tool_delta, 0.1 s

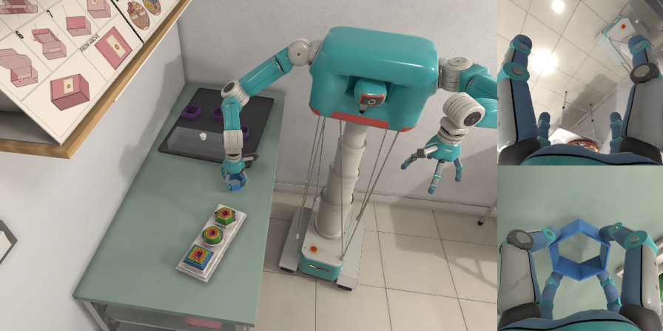R -49 1026 973, 0 100 -2, -50 -1 -87, 62, tips 0 -39 123, 38 0 123, 0 37 123, -38 0 123. L 529 707 709, 0 100 0, -95 0 33, 126, tips 0 73 123, 73 0 123, 0 -73 123, -73 0 123. Base. Camera 1929, 1 69 72, 100 -1 0

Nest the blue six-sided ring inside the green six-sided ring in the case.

R503507461500500499486t500511497i483500495m500483496r518500495 L500500500r500500500 B500500500
